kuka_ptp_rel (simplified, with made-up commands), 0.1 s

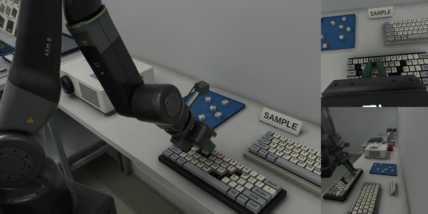R joints 42 33 131 -39 -22 -162, 364 -272 65, 56 -19 -81, -32 -95 0, 15. Torso joints 443. Camera -225 -534 573, 72 46 -52, 49 -87 -10

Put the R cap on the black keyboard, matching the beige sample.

PTP_REL {A1 -0.27, A2 0.44, A3 -0.15, A4 0.80, A5 -0.16, A6 -0.59}
GRIP(0.4)
